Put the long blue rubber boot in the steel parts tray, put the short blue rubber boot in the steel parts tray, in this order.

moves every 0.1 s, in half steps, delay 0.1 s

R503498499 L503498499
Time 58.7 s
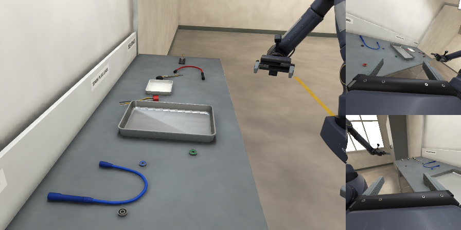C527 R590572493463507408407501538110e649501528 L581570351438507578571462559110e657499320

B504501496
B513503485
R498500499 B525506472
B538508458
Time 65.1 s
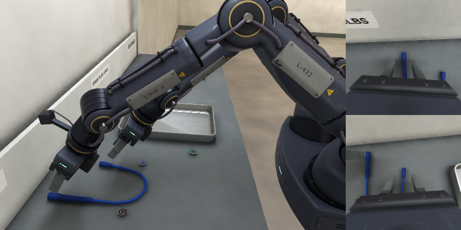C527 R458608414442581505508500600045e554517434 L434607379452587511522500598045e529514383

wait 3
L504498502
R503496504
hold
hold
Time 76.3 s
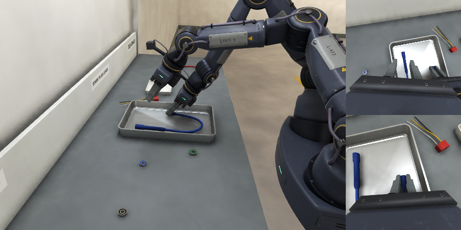C527 R496620501443581513521500598027e560503472 L481589465453586518535500594034e585525439

hold
hold
R504490497
R509470496
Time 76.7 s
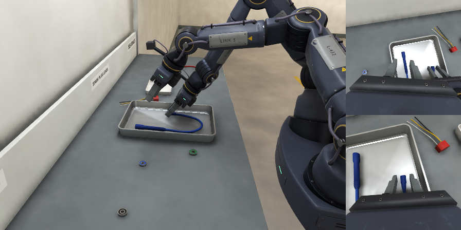C527 R496620501443581513521500598034e561503472 L481589465453586518535500594034e585525439

R514450494
R524430492
R534420491
R541416490
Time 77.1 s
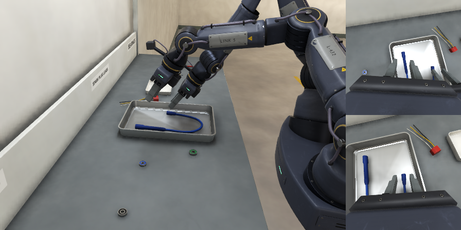C527 R501606499443581513521500598034e575492477 L481589465453586518535500594034e585525439

R542424488
R537440490
R530454491
R520470492
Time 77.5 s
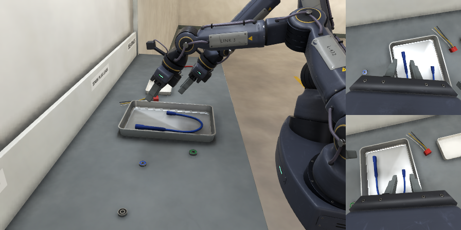C527 R509592498443581513521500598034e594485484 L481589465453586518535500594034e584525439

R512480495
R506492497
hold
hold
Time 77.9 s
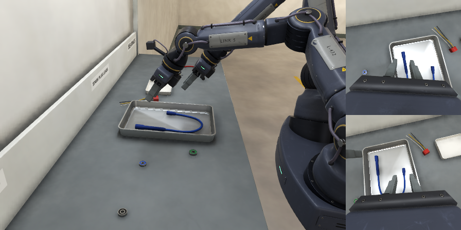C527 R511590497443581513521500598034e597484486 L481589465453586518535500594034e584525439

hold
R504498497
hold
hold
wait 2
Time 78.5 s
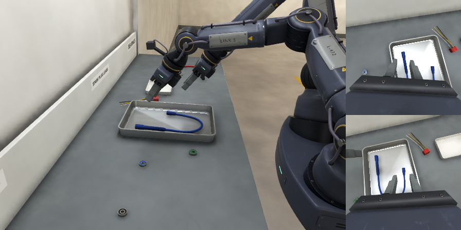C527 R511590497443581513521500598034e597484486 L481589465453586518535500594034e584525439

hold
hold
hold
hold
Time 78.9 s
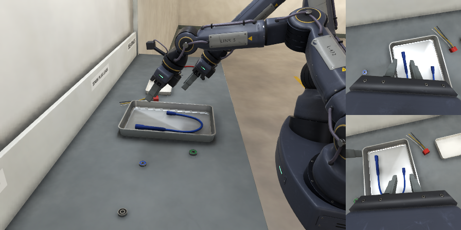C527 R511590497443581513521500598034e597484486 L481589465453586518535500594034e584525439

hold
hold
hold
hold
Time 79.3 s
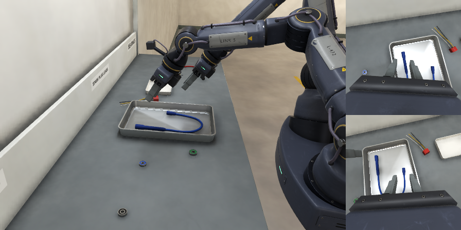C527 R511590497443581513521500598034e597484486 L481589465453586518535500594034e584525439

done
